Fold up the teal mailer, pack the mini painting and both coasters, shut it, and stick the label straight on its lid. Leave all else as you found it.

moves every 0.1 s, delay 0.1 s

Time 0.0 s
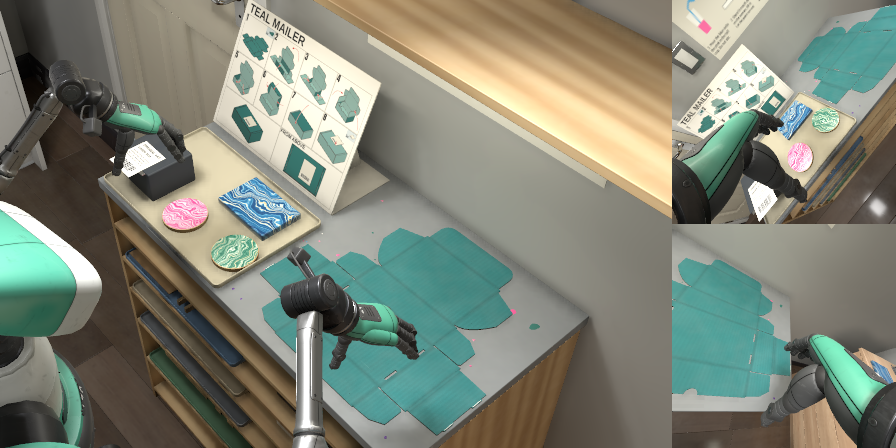C544 R515778463500600500593500536096t515488623i521606624m504606625r487607622l472604602e486749370 L415759556500600500407500464096t515512623i521394624m504394625r487393622l472396602e339768519

hold
B501498505
B504494518
B508489536
B512484552
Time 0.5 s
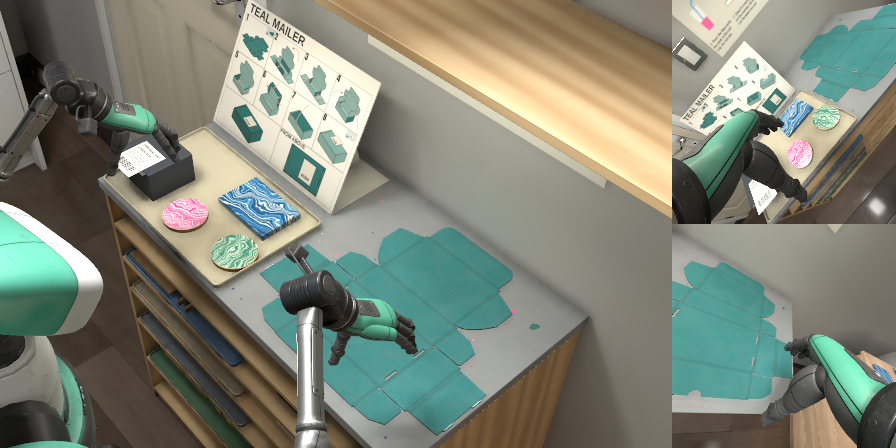C544 R514778466500600500592500540096t515488623i521606624m504606625r487607622l472604602e488749371 L411759556500600500408501461096t515512623i521394624m504394625r487393622l472396602e338768517

B515480563
B517478569
B517478569
L500500500 B515480564
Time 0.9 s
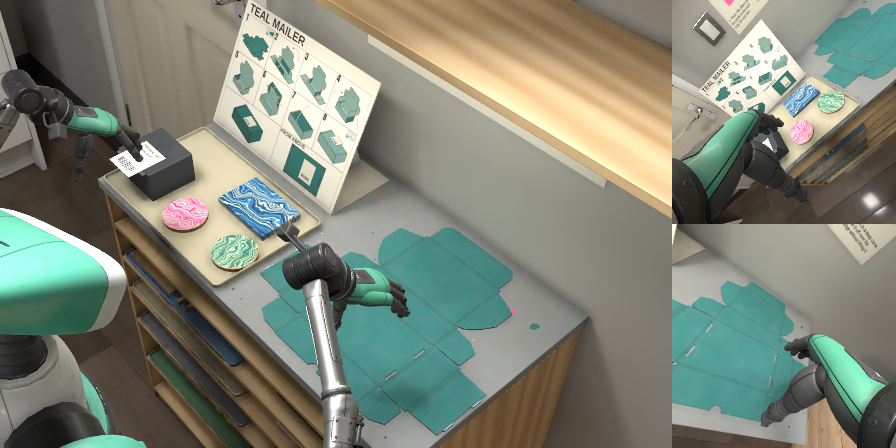C544 R511778483500600500583500555096t515488623i521606624m504606625r487607622l472604602e501749385 L394759553500600500416501445096t515512623i521394624m504394625r487393622l472396602e329768504

B512484553
R499499500 B509489538
B505494519
hold
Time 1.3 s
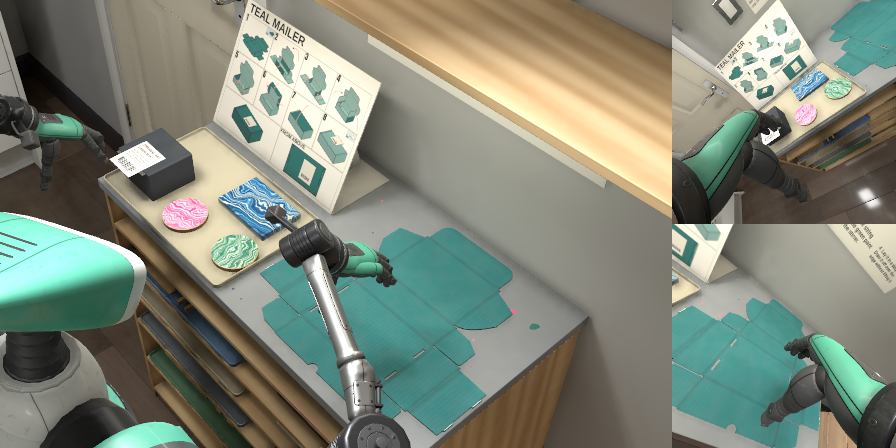C544 R507779496500600499575501566096t515488623i521606624m504606625r487607622l472604602e511749399 L382759550500600501424501435096t515512623i521394624m504394625r487393622l472396602e322768490

hold
hold
hold
hold
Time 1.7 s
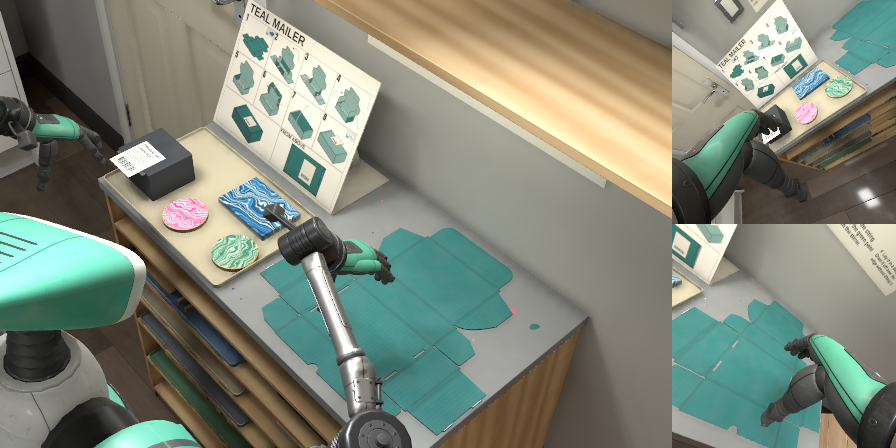C544 R506778496500600499575500566096t515488623i521606624m504606625r487607622l472604602e511749400 L381759550500600500425501434096t515512623i521394624m504394625r487393622l472396602e322768489

R500498500e501494499 L500498500
R499490500e503476497 L499491499e507500503
R499480499e502458495 L499482499e512496505
R500473499e500449494 L499475499e513489505
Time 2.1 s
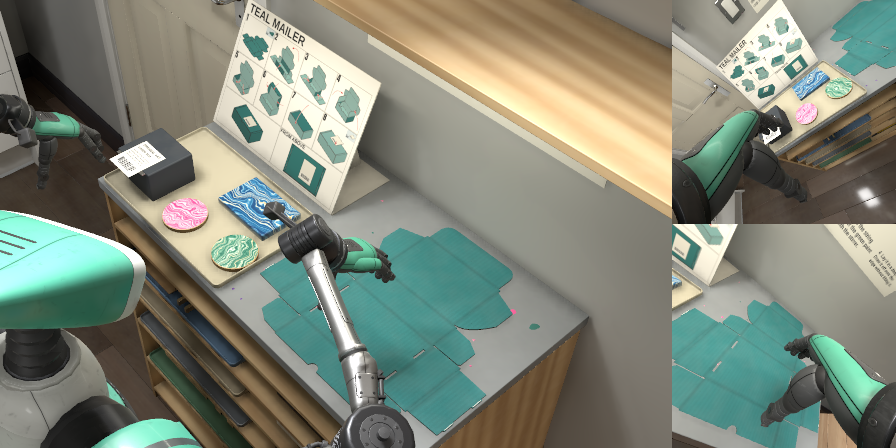C544 R507776496500600499575500566096t515488623i521606624m504606625r487607622l472604602e512745399 L381757550500600500425501434096t515512623i521394624m504394625r487393622l472396602e323768490

R500473499e498451495 L499474499e510484504
R500478499e497458496 L500478500500500500500e509485503
R501486500e496465497 L501484501e508488500
Re498477498 Le508495499
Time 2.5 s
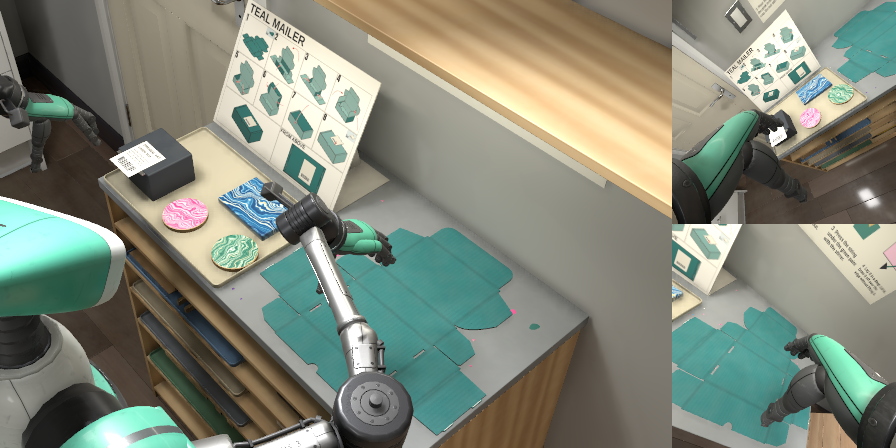C544 R506766496500600499575500566096t515488623i521606624m504606625r487607622l472604602e511726397 L381747550501600501424501434096t515512623i521394624m504394625r487393622l472396602e328763492

L501499500
hold
hold
hold
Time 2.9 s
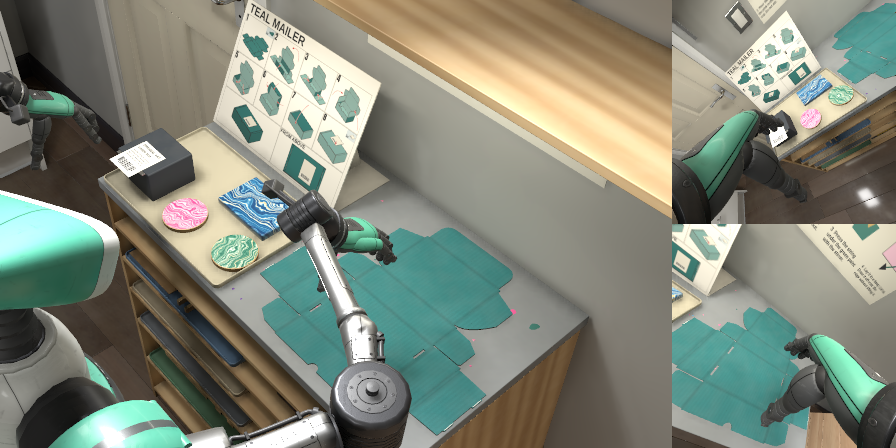C544 R507765496500600499575501566096t515488623i521606624m504606625r487607622l472604602e511720397 L381746550500600500424501434096t515512623i521394624m504394625r487393622l472396602e330762491

R500499500
R499500500501500501500
R495502502502501504500e500499500
R490504504503502508500e500499500
R485507506505503513500e500501500
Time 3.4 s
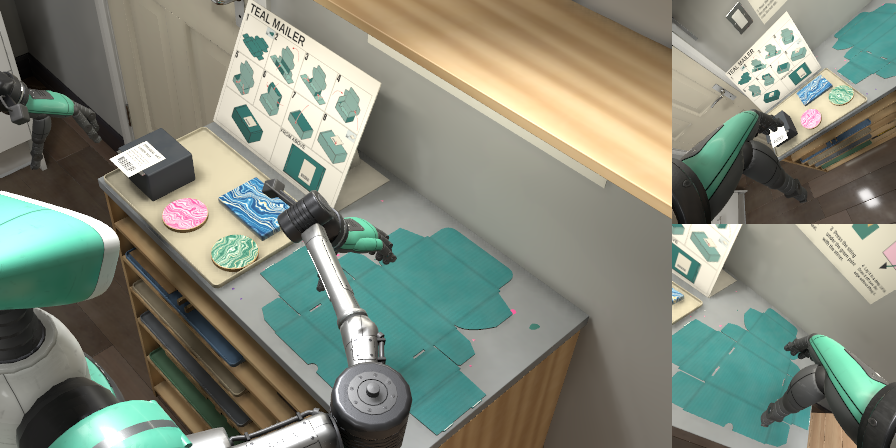C544 R506766497498600501575501566096t515488623i521606624m504606625r487607622l472604602e511720397 L381746550501600501424501434096t515512623i521394624m504394625r487393622l472396602e330761492

R480509508507505518500e501503498
R475508510509508524500e501504497
R470507511510510529500e501506497
R466503513511513534500e502505495
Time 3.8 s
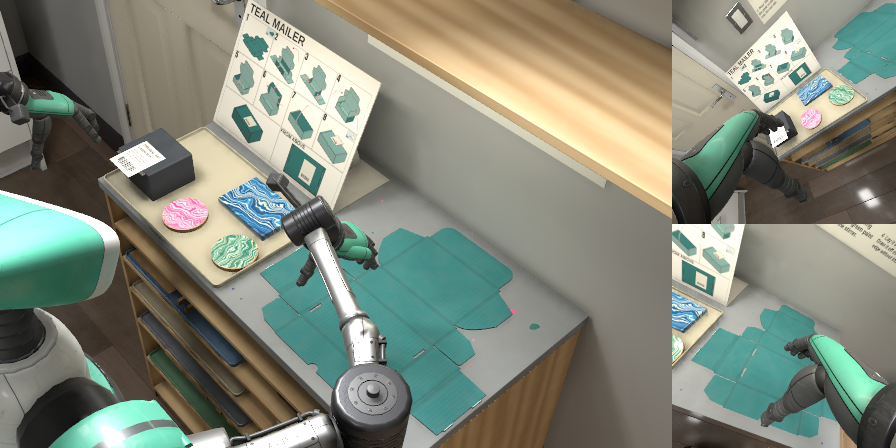C544 R497769500474596510578515561096t515488623i521606624m504606625r487607622l472604602e511721396 L381746550500600501424501434096t515512623i521394624m504394625r487393622l472396602e330761492

R464499515511516539500e502506495 L500500500
R465492517511520544500e502506494
R470485518510523549500e502507493
R476479519508527554500e502508493
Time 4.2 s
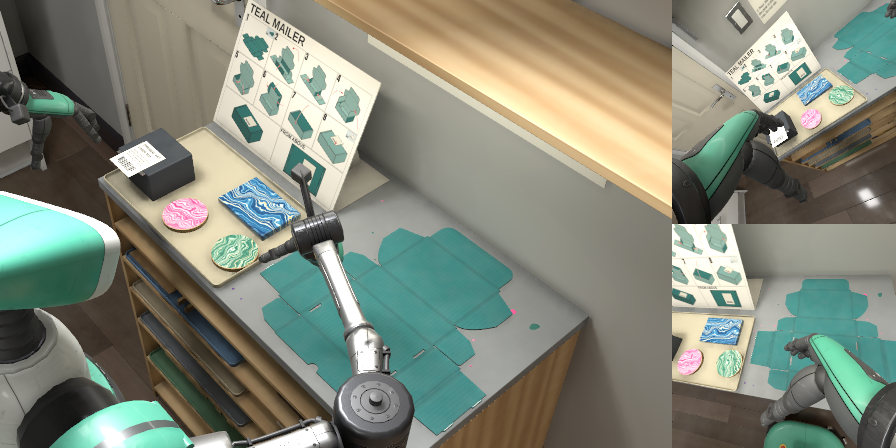C544 R481768507434568534574548548096t515488623i521606624m504606625r487607622l472604602e512723395 L381746550501600501424501434096t515512623i521394624m504394625r487393622l472396602e330761492

R486474521506530559500e501510494
R499468522505533563500e501509493
R514462522504534564500e501509493
R529455521505533564500e501510494
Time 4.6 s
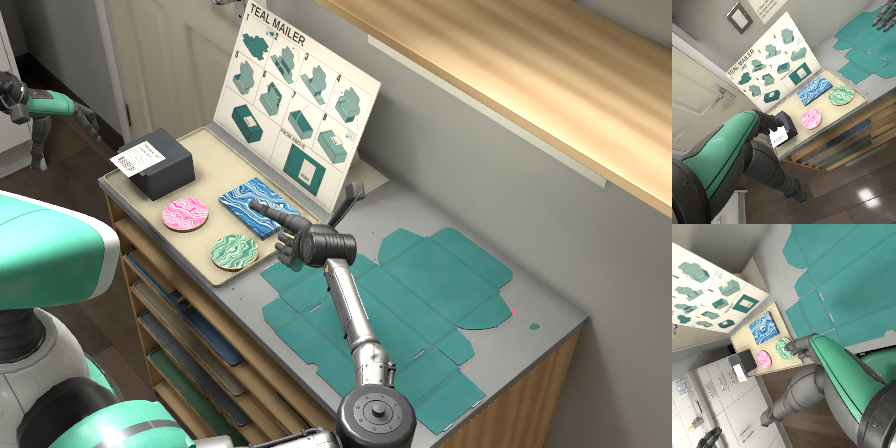C544 R474755517427503568532590531096t515488623i521606624m504606625r487607622l472604602e512727392 L381746550501600501424501434096t515512623i521394624m504394625r487393622l472396602e330761492

R543451519507531564500e500511495
R557454515508531565500e500511495
R569463509507532565500
R576478501506532566500
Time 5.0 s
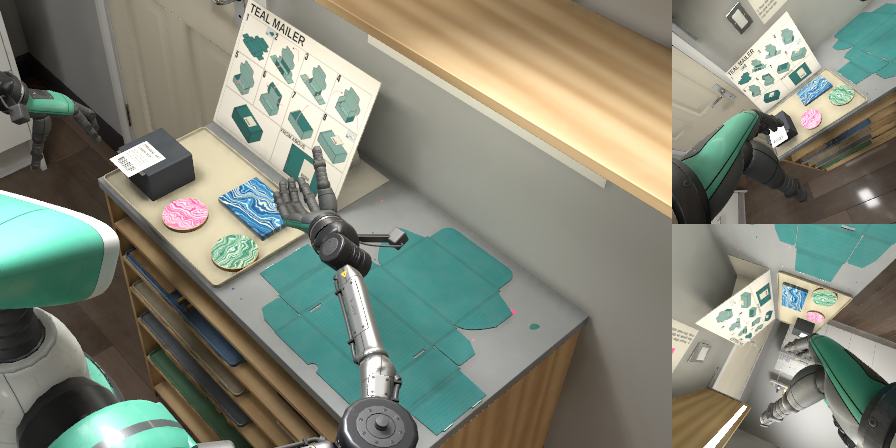C544 R493735526487454588463584538096t515488623i521606624m504606625r487607622l472604602e512730390 L381746550501600501424501434096t515512623i521394624m504394625r487393622l472396602e330761492

R579492493506532565500
R577509485505532565500
R572523479505531564500e499511495
R563535475504530562500e498513495
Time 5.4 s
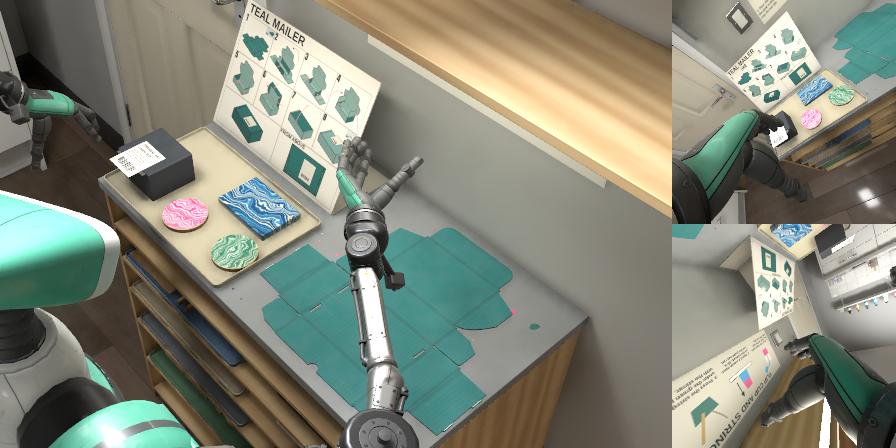C544 R527732524563474573432528568096t515488623i521606624m504606625r487607622l472604602e512733388 L381746550501600501424501434096t515512623i521394624m504394625r487393622l472396602e330761492

R552544471502530559500
R545550465500531554500
R543556458497532548500
R540559451494532543500
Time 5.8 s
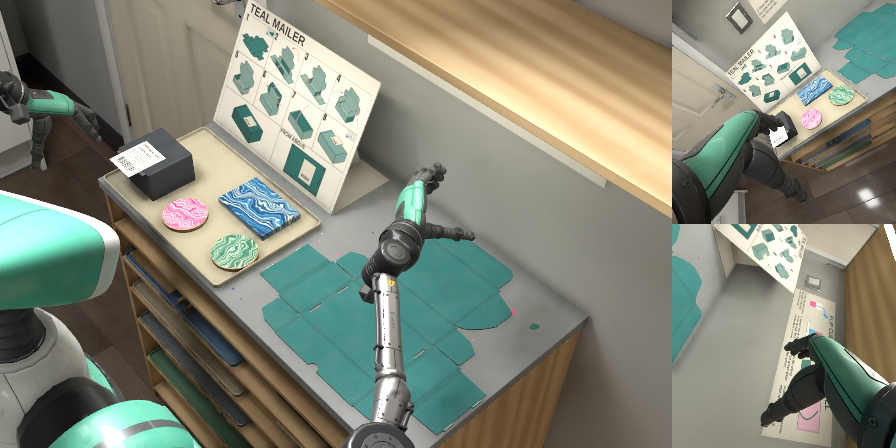C544 R550751511584538539466480592096t515488623i521606624m504606625r487607622l472604602e512737386 L381746550501600501424501434096t515512623i521394624m504394625r487393622l472396602e330761492

R532557448491529539500
R520553449490526536500
R509546453491523532500
R501539458492519529500
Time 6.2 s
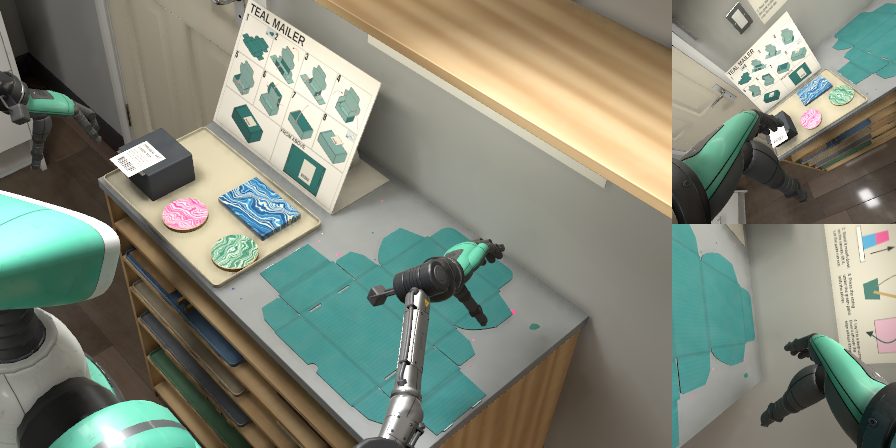C544 R563776489557582501518486597096t515488623i521606624m504606625r487607622l472604602e512740383 L382746550501600501424501434096t515512623i521394624m504394625r487393622l472396602e330761492

R497531464493516525500
R494524471494513521500
R493518477494510517500
R493512483496507513500
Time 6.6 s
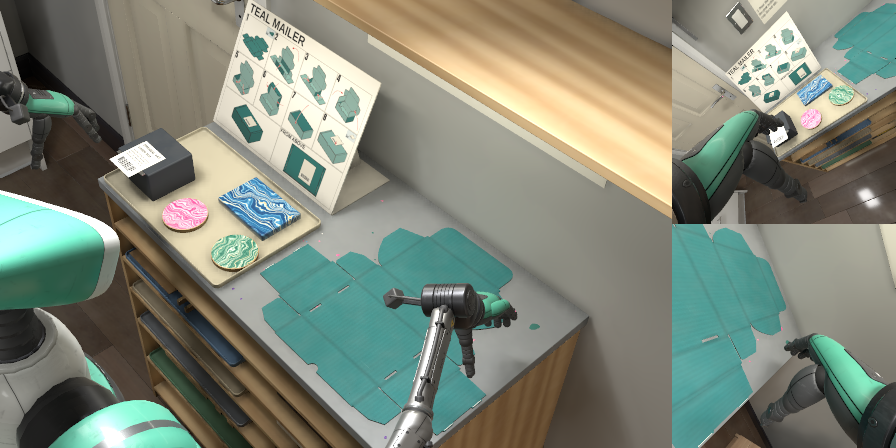C544 R561791473522596482542507590096t515488623i521606624m504606625r487607622l472604602e512742381 L381746550501600501424501434096t515512623i521394624m504394625r487393622l472396602e330761492

R495507489497504509500
R497504494
R499501498500501501500
R500499500500501500500
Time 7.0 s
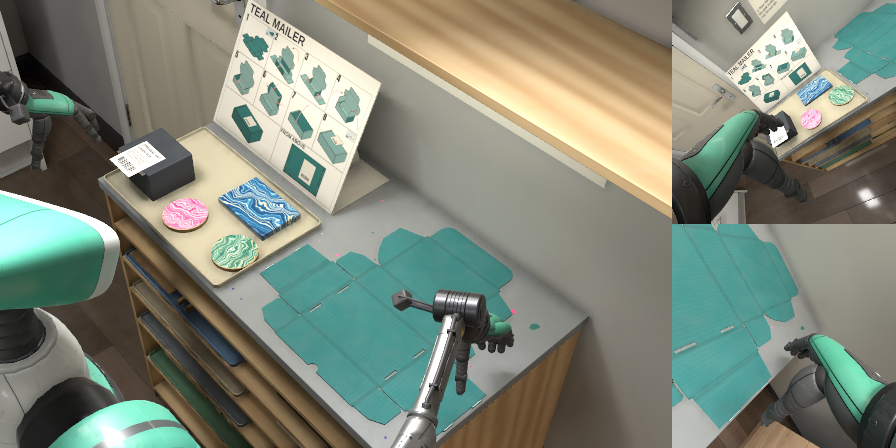C544 R558795468507597477546517587096t515488623i521606624m504606625r487607622l472604602e512743380 L381746550501600501424501434096t515512623i521394624m504394625r487393622l472396602e330761492

hold
hold
L522508499500502502500e492491502
L544516498501504503500e492484507
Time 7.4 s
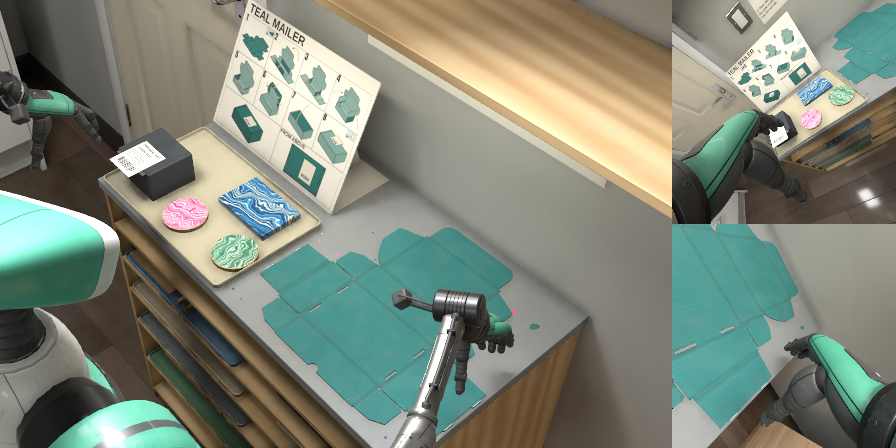C544 R558794468507597477547517586096t515488623i521606624m504606625r487607622l472604602e512743380 L381746550501600501424501434096t515512623i521394624m504394625r487393622l472396602e330761492

L556521497501506504500
L557521498501506503500
L557521498501506503500
R500500500 L557521498501506503500e512477525
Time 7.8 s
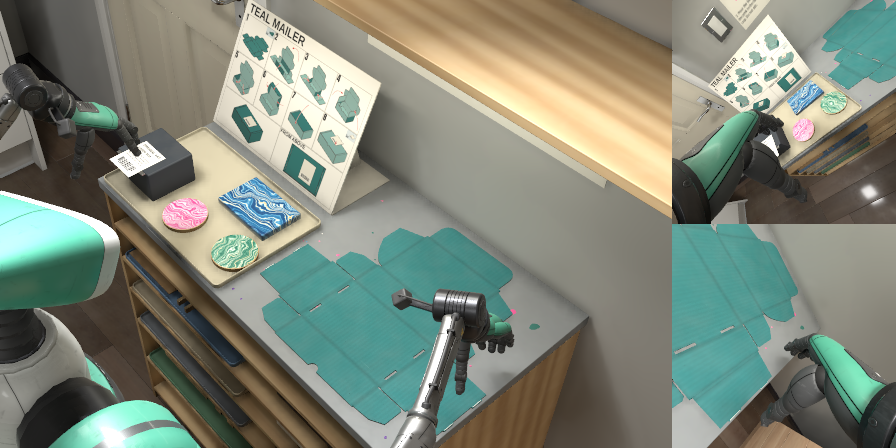C544 R558794468507597477547517586096t515488623i521606624m504606625r487607622l472604602e512743380 L401753549495600501420497440096t515512623i521394624m504394625r487393622l472396602e328754496

L556520497501505503500e516475527
L554520498501505502500e525483525
L554520498501505502500e537500521
L556521498502505502500e549516516
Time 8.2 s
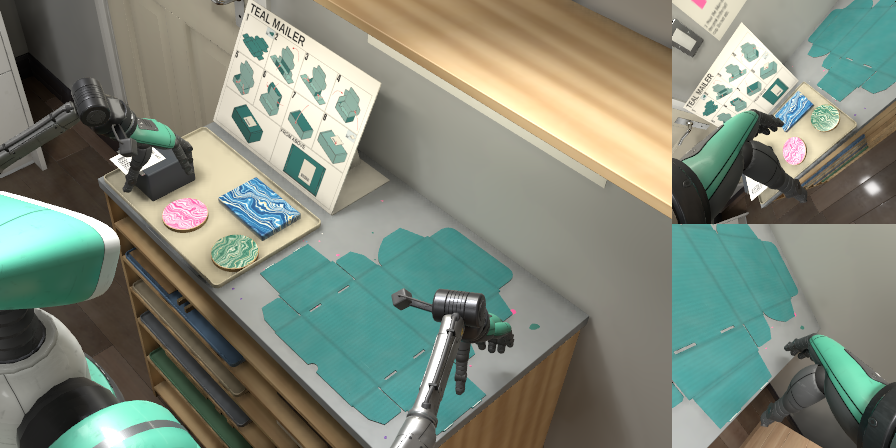C544 R558795468507597477547517586096t515488623i521606624m504606625r487607622l472604602e512743380 L423762549489599503416492446096t515512623i521394624m504394625r487393622l472396602e334744507

L558522497502506503500e555522512
L558521497501506503500
L558520497501506503500
L557520497502506502500
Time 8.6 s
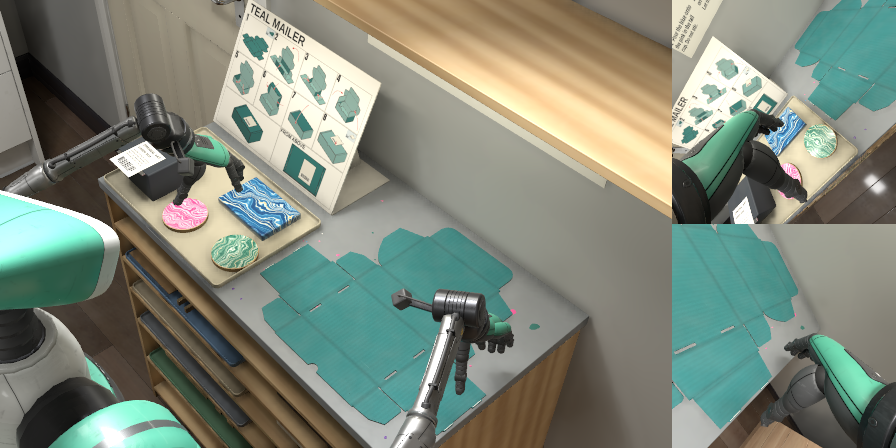C544 R558795468507597476547517586096t515488623i521606624m504606625r487607622l472604602e512743380 L445771548484599505413488453096t515512623i521394624m504394625r487393622l472396602e356751513

L557521496502506503500
L556522497502506503500
L554524498502505503500
L549527500501505502500
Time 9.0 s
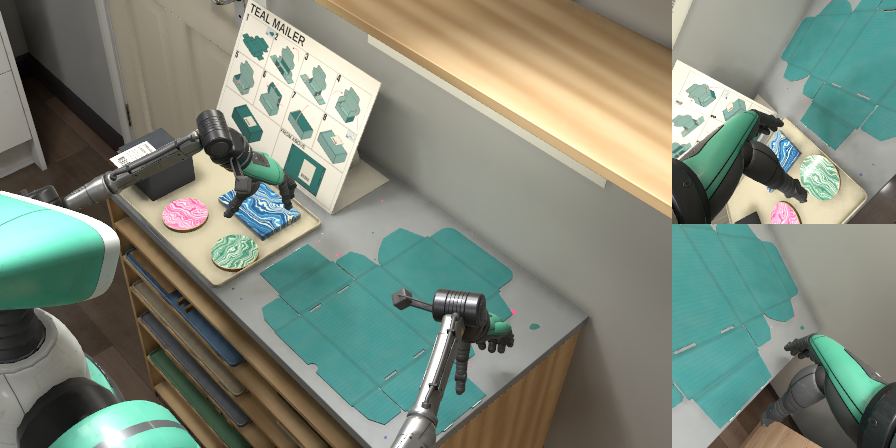C544 R558794468507597477547517586096t515488623i521606624m504606625r487607622l472604602e512743380 L468779547480598508410484460096t515512623i521394624m504394625r487393622l472396602e379754513

L538536503501504501500
L526543506
L513533505
L505514503
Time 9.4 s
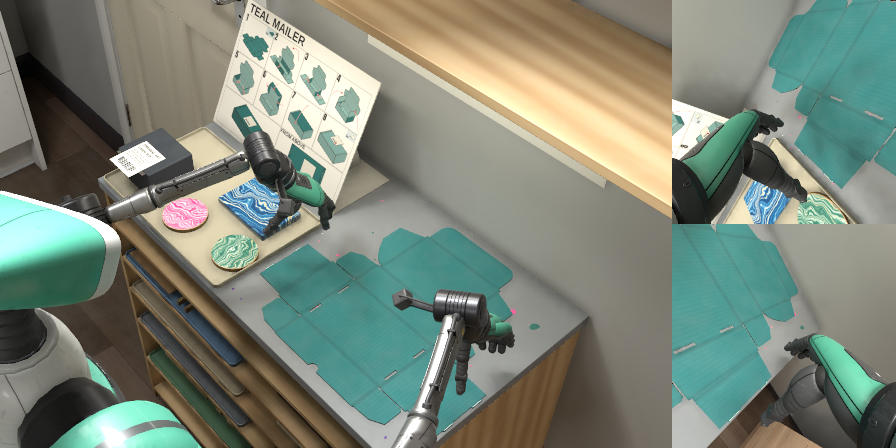C544 R558795468507597477547517586096t515488623i521606624m504606625r487607622l472604602e512743380 L484793549477597509408481464096t515512623i521394624m504394625r487393622l472396602e394755508

hold
hold
hold
hold
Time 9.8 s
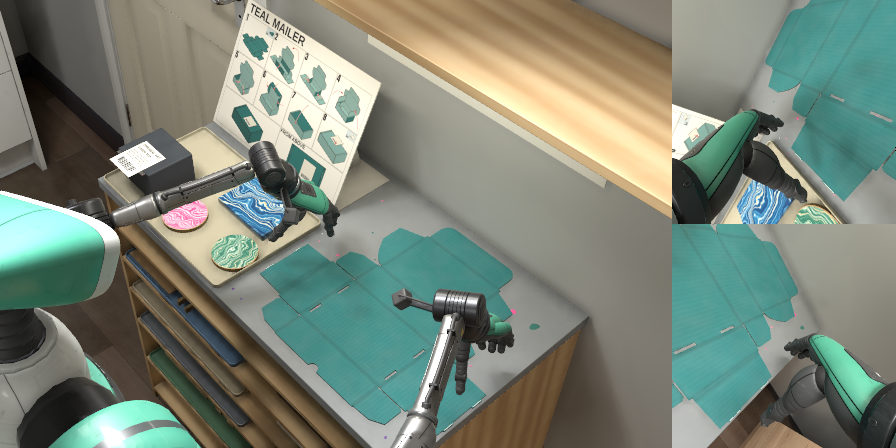C544 R558794468507597477547517586096t515488623i521606624m504606625r487607622l472604602e512743380 L485797550478597510408482464096t515512623i521394624m504394625r487393622l472396602e395756507

hold
Le504506494
Le507511489
Le509512487
hold
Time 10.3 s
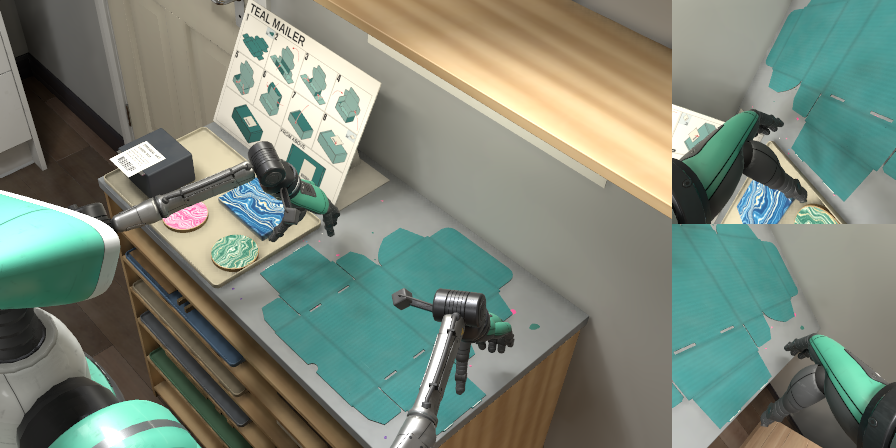C544 R558794468507597477547517586096t515488623i521606624m504606625r487607622l472604602e512743380 L486797550478597510408483464096t515512623i521394624m504394625r487393622l472396602e397758505

hold
hold
R499515498 L499512499
R499530497 L499524498
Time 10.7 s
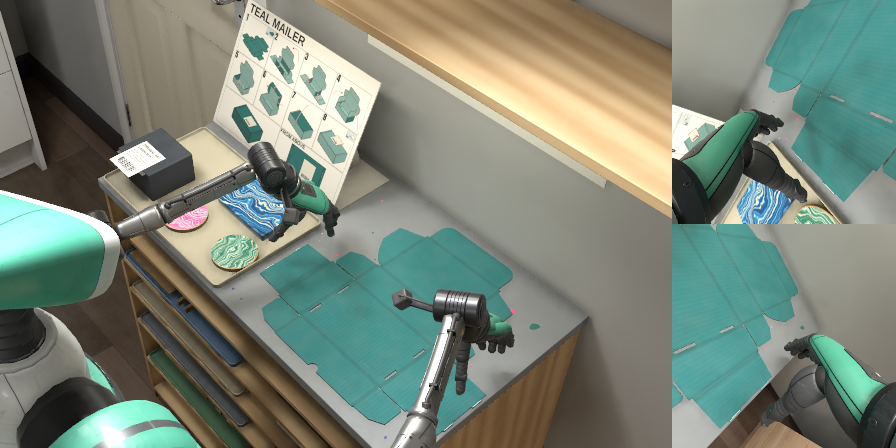C544 R558795468507597477547517586096t515488623i521606624m504606625r487607622l472604602e512743380 L486797550478597510408483464096t515512623i521394624m504394625r487393622l472396602e398760503

R499533497 L499527497
R500523499 L500519499
R500516500 L500514499
R499512500 L500511499
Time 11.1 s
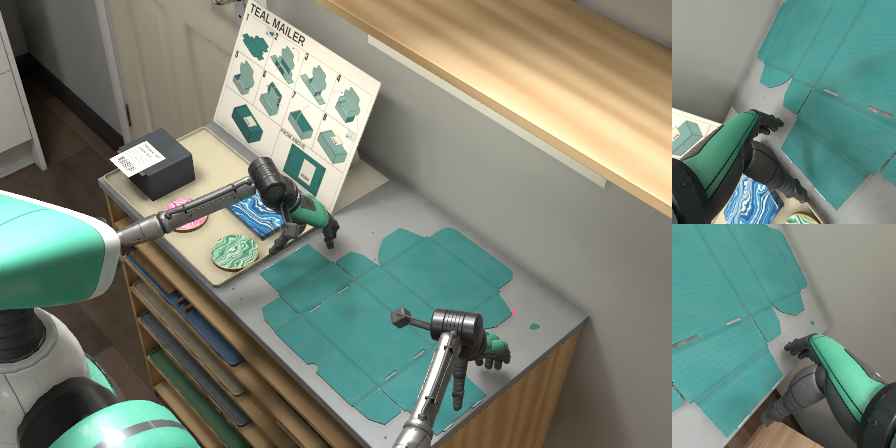C544 R558806467507597476547518586096t515488623i521606624m504606625r487607622l472604602e510747380 L485806549478597510408482464096t515512623i521394624m504394625r487393622l472396602e397762502

R500507500 L499509499
hold
Lm501498501
hold
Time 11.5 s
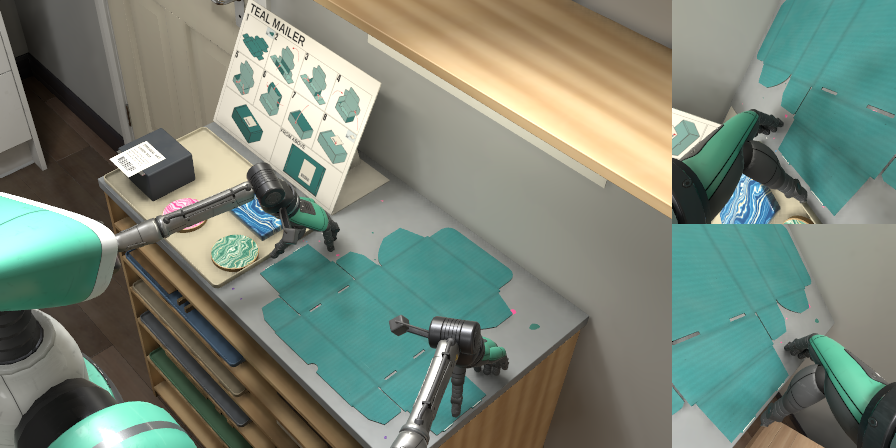C544 R558809467507597477547517586096t515488623i521606624m504606625r487607622l472604602e509748381 L486807549480597511408485464096t515512623i521394624m503395625r487393622l472396602e397763501

Lm502497501
hold
Lm502496501
R501500502 Lm502495500
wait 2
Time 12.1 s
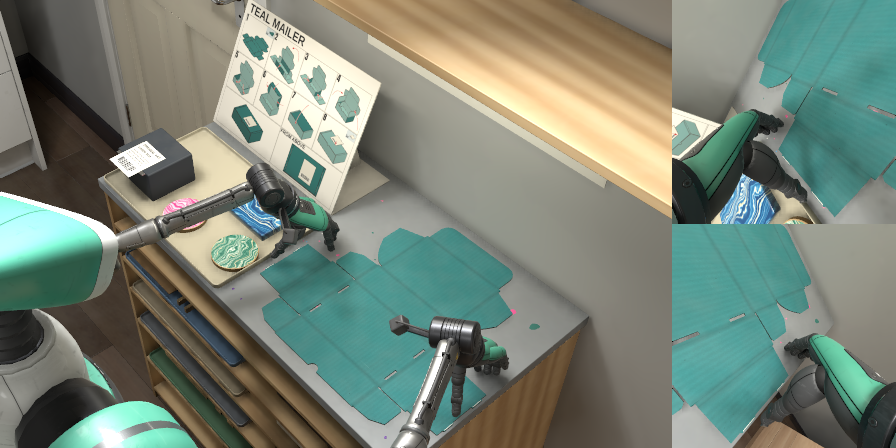C544 R558809467507597477547517586096t515488623i521606624m504606625r487607622l472604602e509748381 L486807549480597512408486464096t515512623i521394624m503396625r487393622l472396602e397763501

Lm502494500
L499507500
R501502501 Lm503494500
R501505501
R500505501 Lm502493500
R500504501
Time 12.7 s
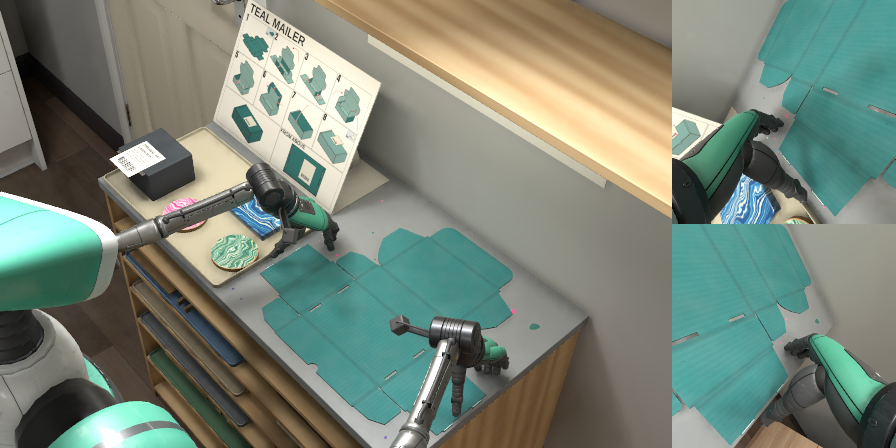C544 R558809467508597477547517587096t515488623i521606624m504606625r487607622l472604602e509748382 L486807549480597512408486464096t515512623i521394624m504395625r487393622l472396602e397763501

Lm502493500
hold
Lm502493499
R499503498 L499506498m502492499
R495502494498500502500m501501500 L497502495
R488501489 L492500490
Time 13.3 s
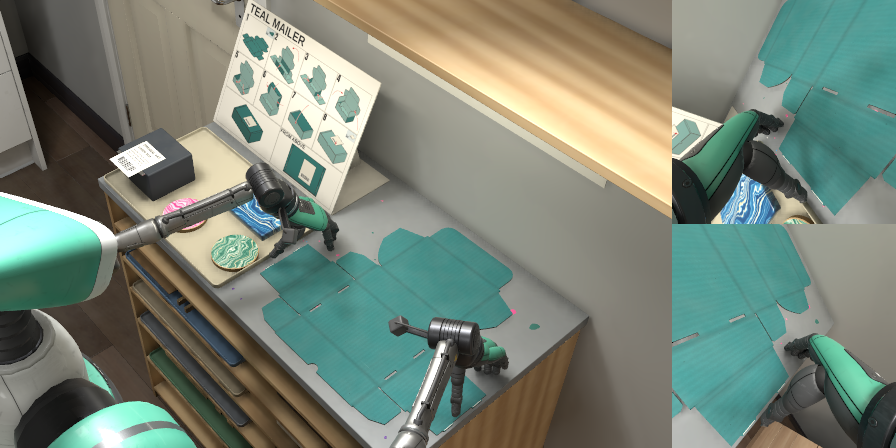C544 R558809467508597477547516587096t515488623i521606624m503607625r487607622l472604602e509748381 L485807549480597511408485464096t515512623i521394624m504394625r487393622l472396602e396763501

R482502483 L484500485499501502500
R477502479m502498501 L478500480m501501500
R476502478m502497501 L475501479m500504501
R476503478m502496501 L475501479m500505501
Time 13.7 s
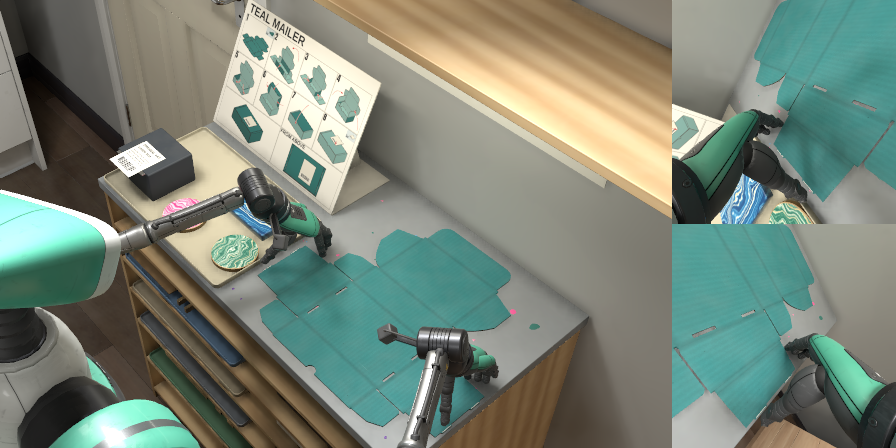C544 R552809462507597477547517586096t515488623i521606624m504609624r487607622l472604602e510750372 L480807544479597511408484464096t515512623i521394624m506386624r487393622l472396602e389767501

R476503479m501496501e501498474 L475501480m500505501
R476503479 L476501480m500506501
R476503478m500496501 L476501480m499505501
R477503478 L477501480m499505500
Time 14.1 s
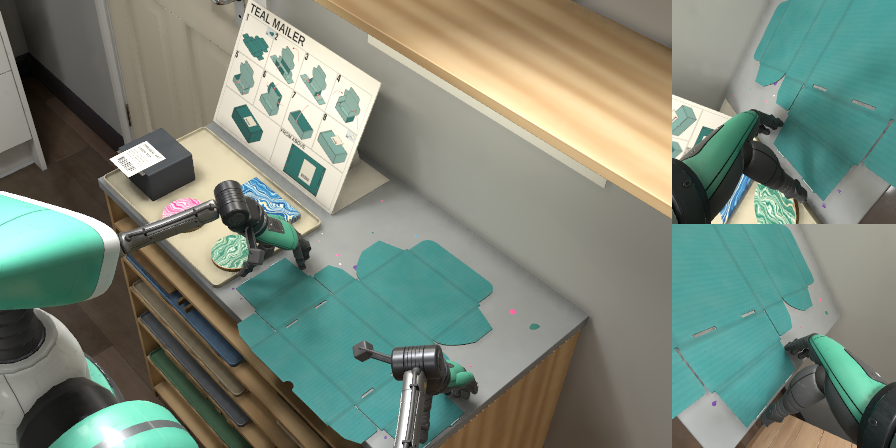C544 R542809454507597477547517587096t515488623i521606624m505608625r487607622l472604602e510749361 L470807535479597511408484464096t515512623i521394624m505390625r487393622l472396602e378771499

R478504480 L478501481m499504500
R481504483m500496501 L481501484
R484503486 L486501488m500501500
R491493491m501495502 L492492491i500501500m500499500
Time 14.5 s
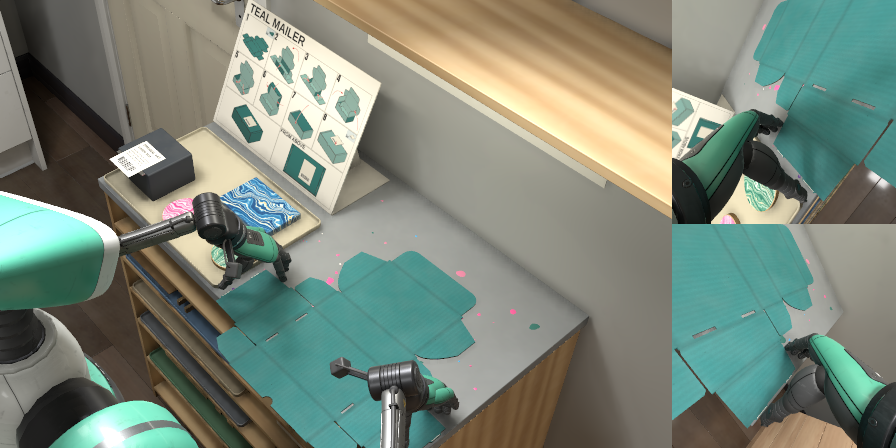C544 R534809446507597477547517587096t515488623i521606624m504607625r487607622l472604602e509749352 L462807528479597511408484465096t515512623i521394624m504395625r487393622l472396602e368773498

R499474498500500502500 L499477492499501500500
R506464504504502503500t500505501m500495500r500494500l500496502 L502472485498503498500m500498500
R508470505509505504500t500511501m499492499r500489500l500492504 L501481471497507496500
R507483505512507505500t500512501m499491499r500488500l500492504 L499493458497510494500
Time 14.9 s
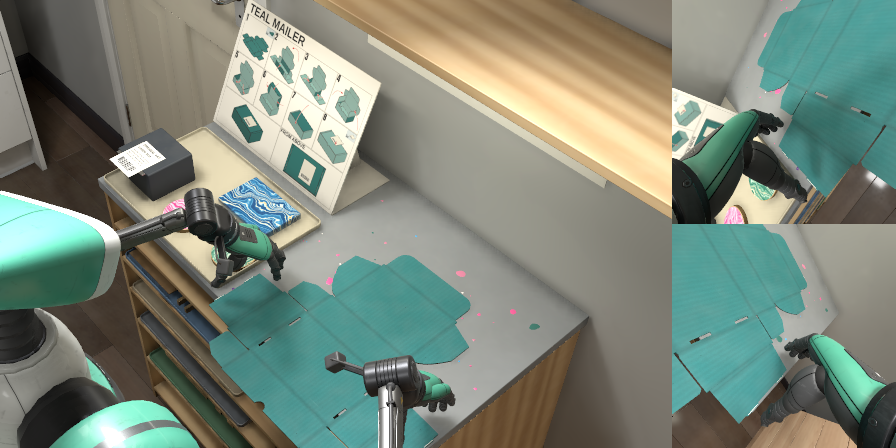C544 R533801445505598479548516586096t515489623i521606624m505602627r487606622l472604603e510746349 L460800523480598510407485466096t515512623i521395624m504394625r487393622l472396602e367773498

R507491505515508506500t500513500m500490499r500488500 L498499451497511493500
R509494506516509506500t500506501i500499501m500499500r500499500l500499501 L498502448496511493500
R509495506517509506500t500512501i500491503m500497500r500499500l501498501 L498503448495512493500
R509495506517509506500t500503500i500498501m500498500r500498500l501492503 L498503448495512493500
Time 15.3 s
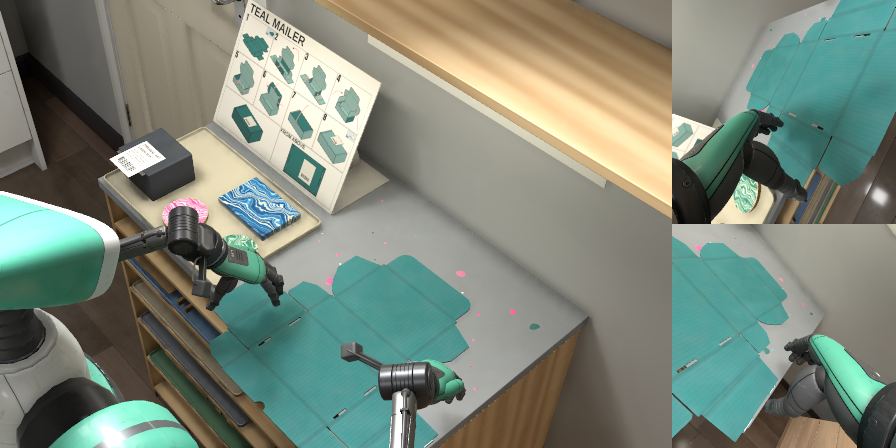C544 R535796448496600498556504583080t515504624i521605624m504592625r488592622l472596607e509745345 L460799504491599508402492481096t515512623i521395624m504394625r487393622l472396602e360775494

R508496505517509507500i500495501m500495500r500495500l501495502e496497487 L498502449496512493500
R507496505517509507500t500499499i500492500m500495500r500495500l500496501 L498502448496511492500
R508495505517509506500m500496500r500496500l500498500 L498503448496511492500
R508496506517509506500i500495499r500497500 L498503459496509494500
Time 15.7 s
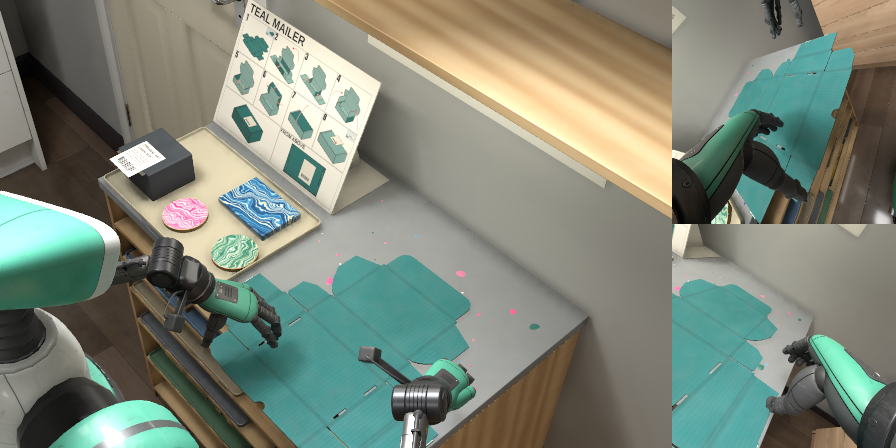C544 R539794452488597523567491574070t515507625i521597627m504588625r488589622l473590609e507744340 L460800483502600504400502498096t515512623i521395624m504394625r487393622l472396602e354778488

R508497506517509506500i500494499 L499501479
R508497506517509506500t500511500i500499500m500497500
R507497506516509506500t501527497i500491501m500492499
R507497506514509508500t500499500i500499500m500500499
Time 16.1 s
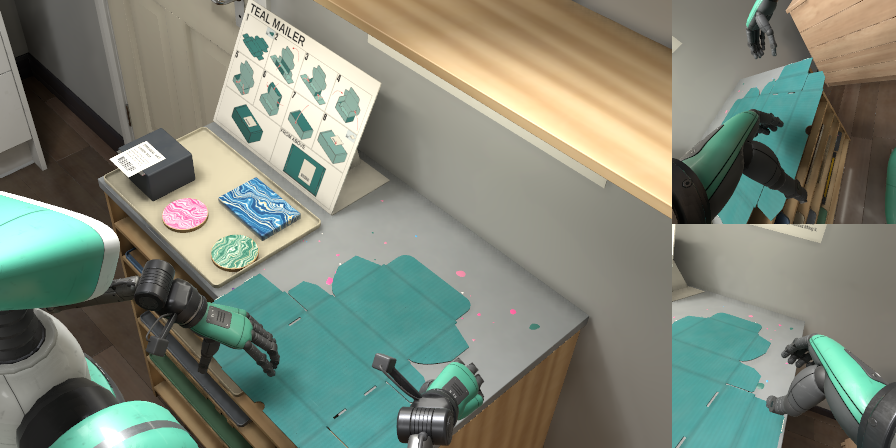C544 R542792455485587547577481561063t515510624i521589626m504586625r488586622l473588609e505746337 L460801472508600500400508506096t515512623i521395624m504393625r487393622l472396602e352779485

R506498505511508511500m500502500
R505500504507506514500i500502499
R504502504503504517500i500499499
R504503504501504519500m500501500
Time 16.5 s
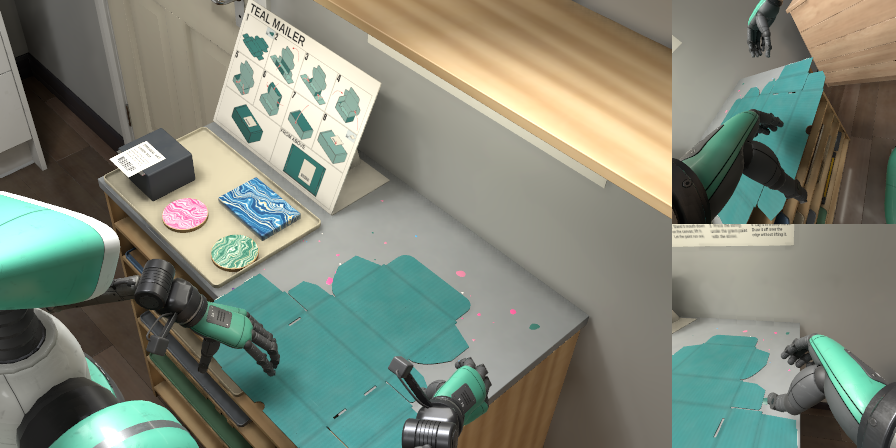C544 R544791457478576562586484549060t515511624i521587626m504585625r488586622l473589609e503749337 L460801472508600500400508506096t515512623i521395624m504393625r487393622l472396602e352779485

R504503504501503520500t500499500
R504503503500503520500
R504503503500503519500
R504503503500503519500 L500500500500501500500
